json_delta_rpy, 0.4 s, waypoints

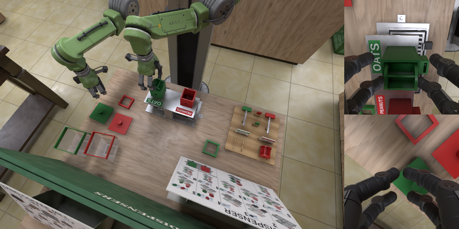R 474 -280 913, 0 1 -100, 71 71 1, 3, tips 18 -10 147, 18 10 147, -18 15 147, -18 -15 147. L 378 -29 981, 0 4 -100, -100 2 0, 71, tips 18 44 147, 18 -43 146, -18 -29 147, -18 28 148. Base. Camera 743 217 1575, -37 -17 -91, -34 94 -4

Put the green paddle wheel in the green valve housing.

{"right": {"position": {"x": 0.0, "y": 0.1, "z": 0.0}, "middle": {"middle_x": 0.0, "middle_y": 0.6, "middle_z": -0.4}, "ring": {"ring_x": 0.0, "ring_y": -0.6, "ring_z": -0.5}}, "left": {"position": {"x": 0.1, "y": 0.2, "z": -5.9}, "rotation": {"roll": -0.1, "pitch": -0.2, "yaw": 0.0}, "index": {"index_x": 0.0, "index_y": -0.1, "index_z": 0.0}, "middle": {"middle_x": 0.0, "middle_y": 5.3, "middle_z": -1.2}, "ring": {"ring_x": 0.0, "ring_y": -3.6, "ring_z": -2.0}}, "base": {"forward": -0.1, "left": 0.0, "turn_left": 0.0}}
